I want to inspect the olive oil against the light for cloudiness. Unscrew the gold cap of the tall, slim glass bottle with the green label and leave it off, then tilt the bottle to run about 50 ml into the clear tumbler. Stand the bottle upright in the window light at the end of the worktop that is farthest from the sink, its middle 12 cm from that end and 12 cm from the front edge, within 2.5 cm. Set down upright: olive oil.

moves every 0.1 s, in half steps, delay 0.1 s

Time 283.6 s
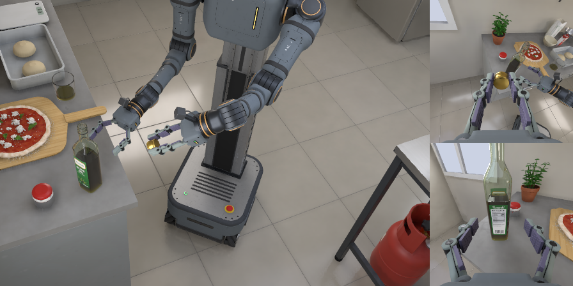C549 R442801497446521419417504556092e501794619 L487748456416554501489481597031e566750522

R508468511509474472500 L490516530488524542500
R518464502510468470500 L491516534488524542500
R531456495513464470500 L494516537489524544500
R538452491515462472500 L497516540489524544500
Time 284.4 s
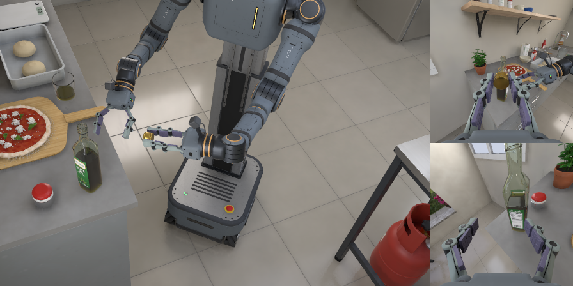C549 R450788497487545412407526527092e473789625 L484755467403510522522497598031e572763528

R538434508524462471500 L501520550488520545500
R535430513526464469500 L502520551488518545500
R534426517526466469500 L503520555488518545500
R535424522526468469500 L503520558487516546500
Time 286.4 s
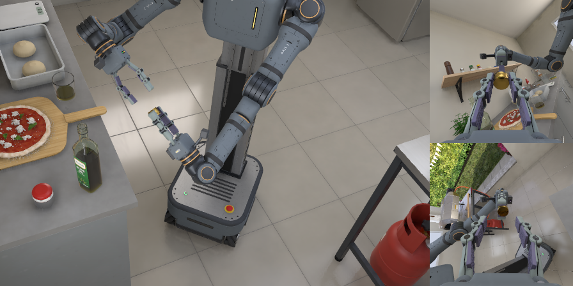C549 R471752508567555449432572488060e445768603 L485764497433445551530543585031e565759529

L506496506
hold
hold
hold
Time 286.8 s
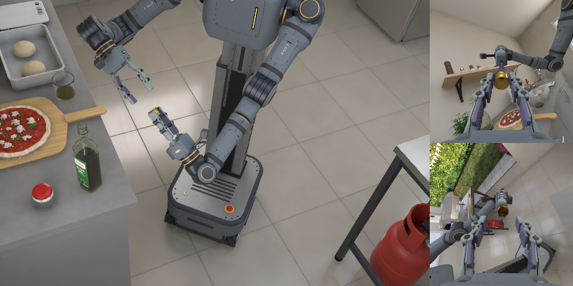C549 R471752508567555449432572488060e445768603 L485764497433445551530543585031e565760530

R507500499 L506494506
R511504495
R519512488
R524520482
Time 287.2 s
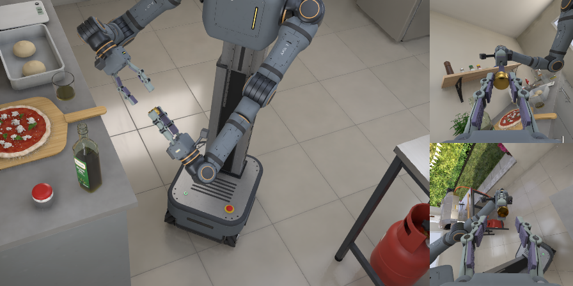C549 R472753508567555449432572488060e446769602 L485764498433445551530543585031e565760530

R531526478
R536530474
R536530474499500501500
R534528475
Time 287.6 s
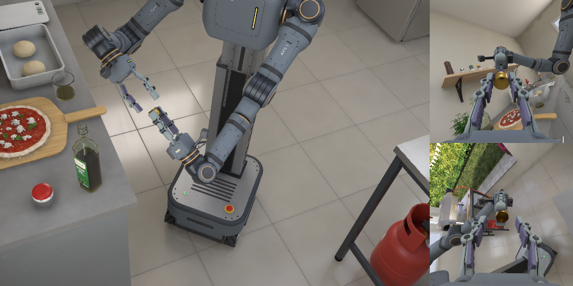C549 R477757503567555449432572488060e452773598 L485764497433445551530543585031e565761530

R527522482
R520514489 L506496506
hold
hold
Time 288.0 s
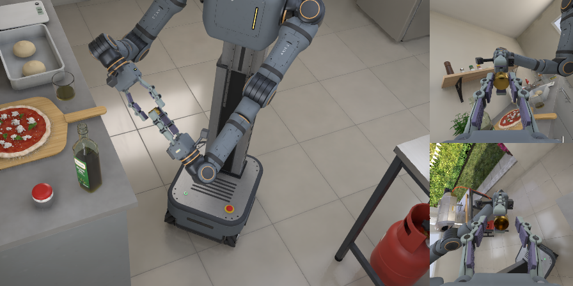C549 R481761500566555449431572488060e459777594 L485764497433445551530543585031e565761530

hold
R503498503500500500460
R504498501500500500460
R504498501500500500460
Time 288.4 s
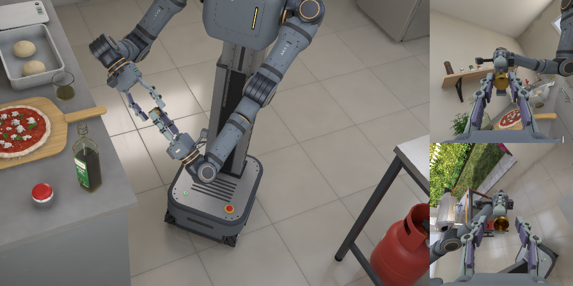C549 R481761500566555449431572488060e459777594 L485764498433445551530543585031e565761530

hold
R501498501500500500460
R501498501500500500461
hold
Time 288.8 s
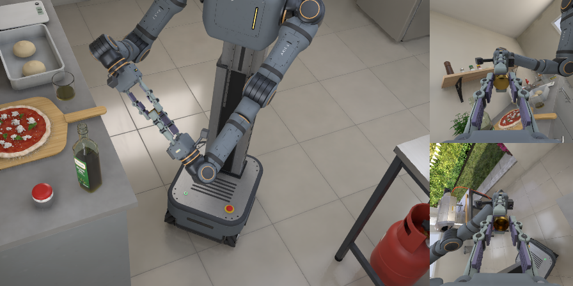C549 R481762500566555449432572488032e459777593 L485764498433445551530543585031e565761530

hold
hold
hold
L506496506500500500534
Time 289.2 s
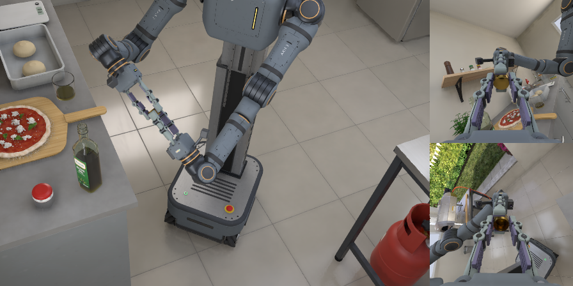C549 R481762500567555449432572488031e459777593 L485764497433445551530543585031e565761530

hold
hold
hold
hold
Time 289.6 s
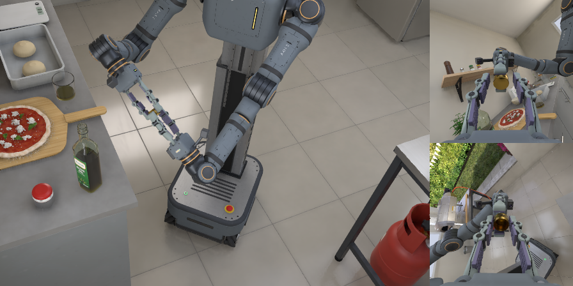C549 R481762500566555449432572488031e459777593 L485764498433445551530543585055e565761531

hold
hold
hold
R498494507
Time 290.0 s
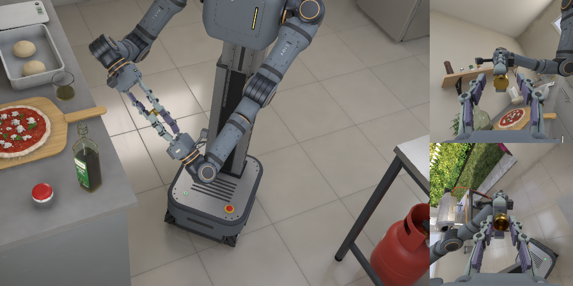C549 R481762500566555449432572488031e459777593 L485764498433445551530543585065e565761531

R488486514
R476482521
R464486526503504503500
R456504526510508507500
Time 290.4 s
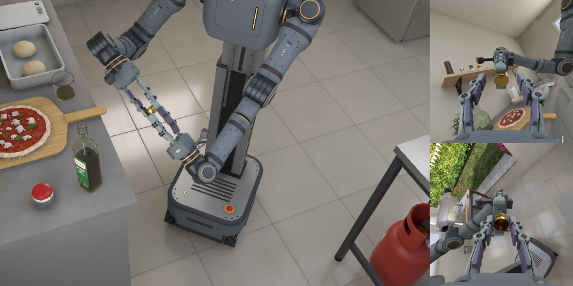C549 R478760502566555449431572488031e456776595 L485764498433445551530543585065e565761531

R447530523517514512500
R440554522524518516500
R432574522531522520500
R426584524534524523500
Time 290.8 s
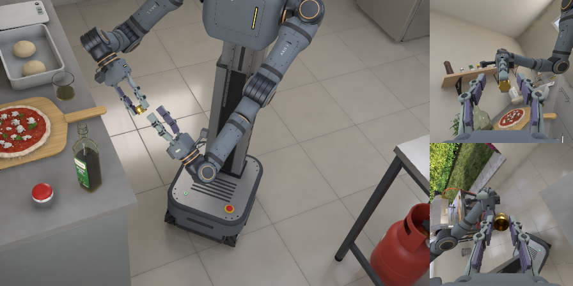C549 R469765506559564450427568500031e450773600 L485764498433445551530543585065e565761531

R422588526536526526500
R420588527536526526500
R419590526536528526500
R420590522536528526500
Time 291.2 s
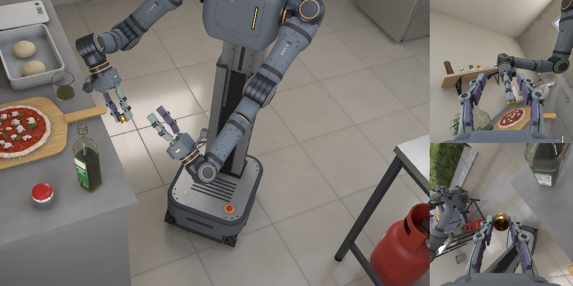C549 R456780509543580457420555524031e449773603 L485764498433445551530543585065e565761531

R421590519536528526500
R422590514538528525500
R423588510538530525500
R426586507538530525500
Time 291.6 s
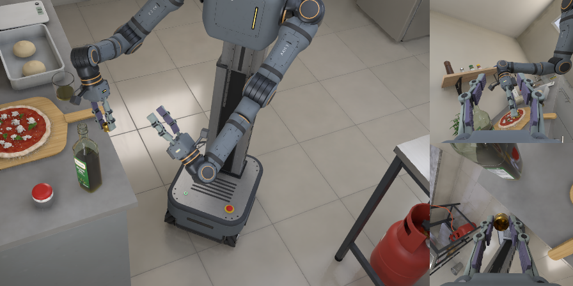C549 R442795512525592470420537546031e452775601 L485764498433445551530543585065e565761531

R429584505536530526500
R435582505535526525500
R443580505532524524500
R455580505528520520500
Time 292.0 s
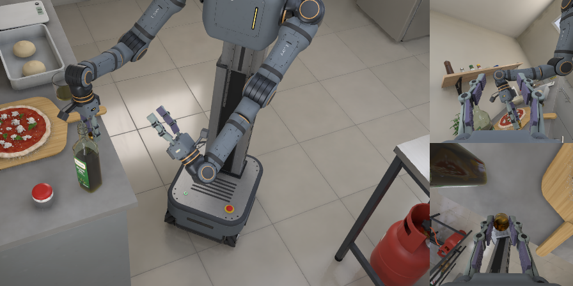C549 R430810513510599487425516565031e457775592 L485764498433445551530543585065e565762531

R469578505521514519500
R482568504514508512500
R494550503
R500530500
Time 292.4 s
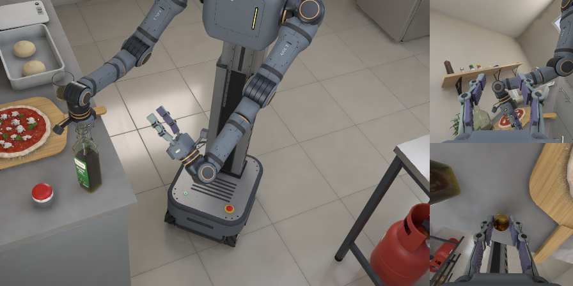C549 R424823513501600499430501572031e461775586 L485764497433445551530543585065e565762531

hold
hold
hold
R503498503
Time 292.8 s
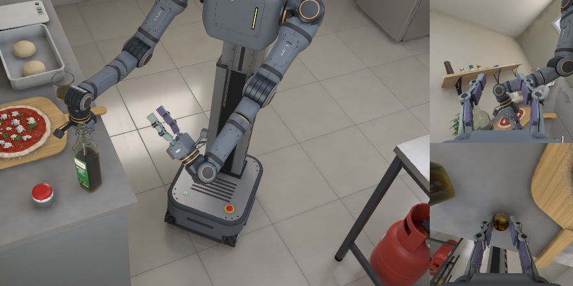C549 R424826513500600500430501572031e462775585 L485764498433445551530543585065e565762531

hold
hold
R501502501
R503506500
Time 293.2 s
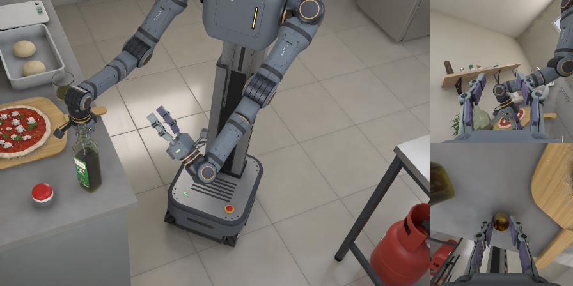C549 R424826513500600500430501572031e462776586 L485764498433445551530543585065e565761531

R503510500
R504512501
R503512503
R503496503
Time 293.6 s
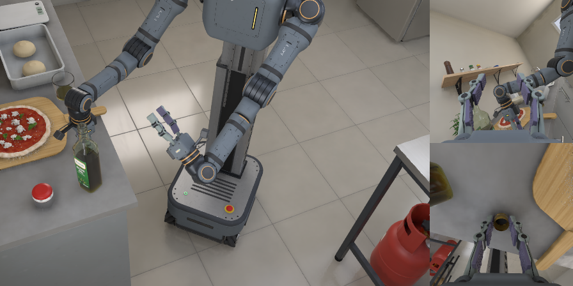C549 R424828513500600500430501572031e462776585 L485764498433445551530543585065e565761531

hold
hold
hold
hold
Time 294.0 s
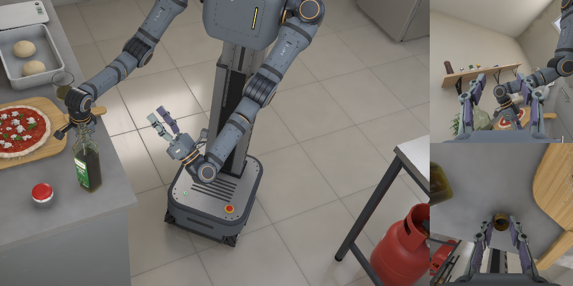C549 R424827513501600500430501572031e462776585 L485764498433445551530543585065e565761531

hold
R503498503500500500524
hold
hold
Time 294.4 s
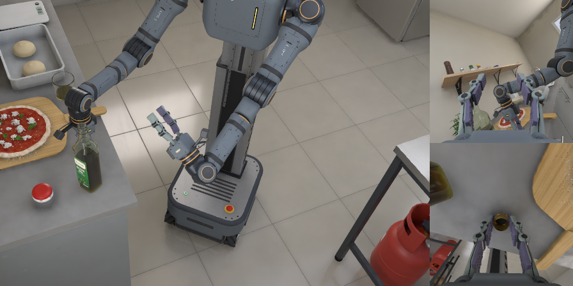C549 R424827513500600500430501572036e462776585 L485764498433445551530543585065e565761531

R503496500499500501500
hold
R504488501
R503474503
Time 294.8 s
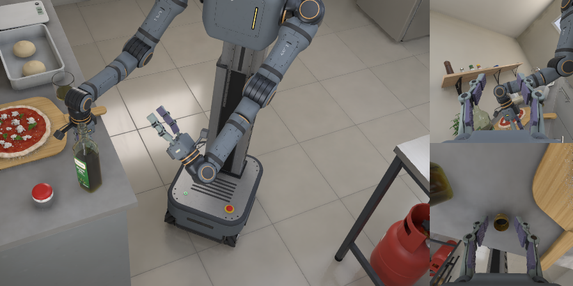C549 R424827513500600499430501572055e462776586 L485764498433445551530543585065e565761531

R503446503
R501414501
R503394503
R503388503
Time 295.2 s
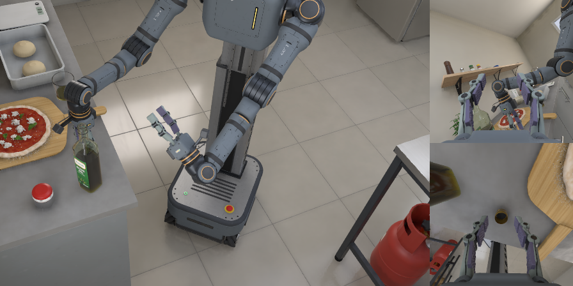C549 R424818513500600499430501572056e461775586 L485764498433445551530543585065e565761531

R503404503
R503426503
R504454501
hold
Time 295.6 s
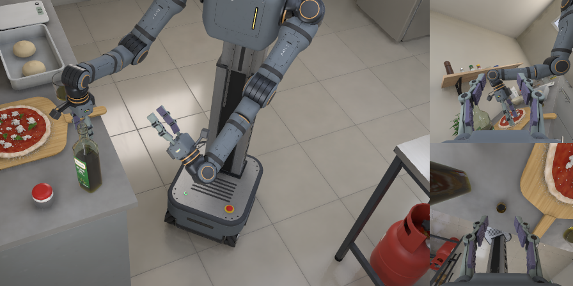C549 R424804514500600499430501572055e458772584 L485764498433445551530543585065e565761531

hold
hold
hold
hold
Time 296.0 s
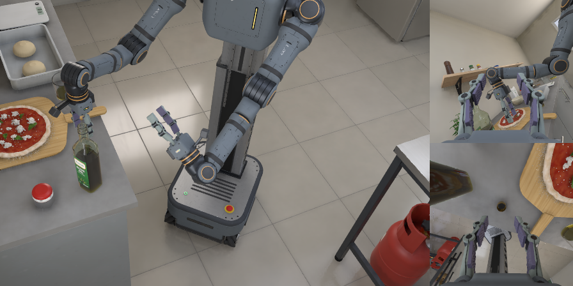C549 R424802513500600499430501572055e458771584 L485764498433445551530543585065e565761531

hold
hold
hold
hold
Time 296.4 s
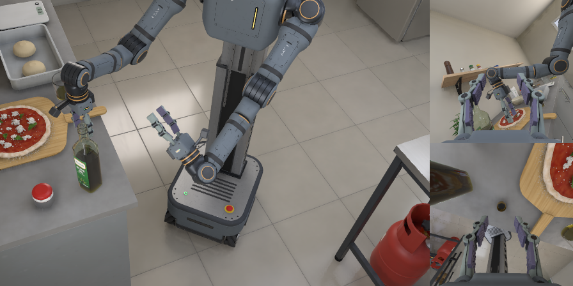C549 R424802513500600499430501572055e458771583 L485764498433445551530543585065e565761531

hold
hold
hold
hold
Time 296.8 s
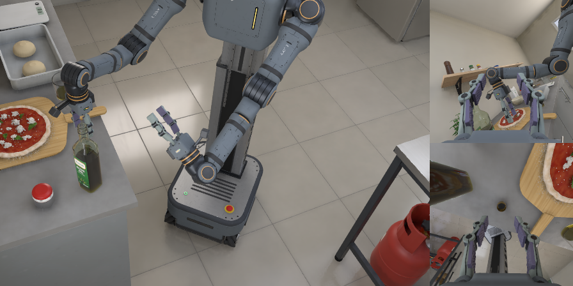C549 R424802513500600499430501572055e458771583 L485764498433445551530543585065e565761531

hold
hold
hold
hold
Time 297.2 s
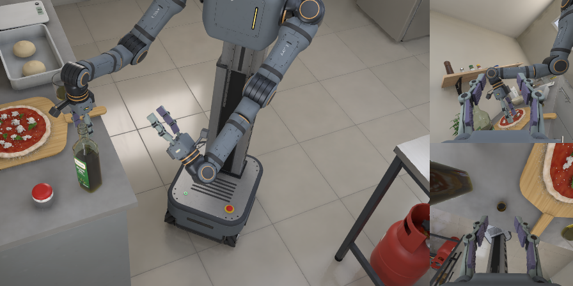C549 R424802513500600499430501572055e458771583 L485764498433445551530543585065e565761531

done
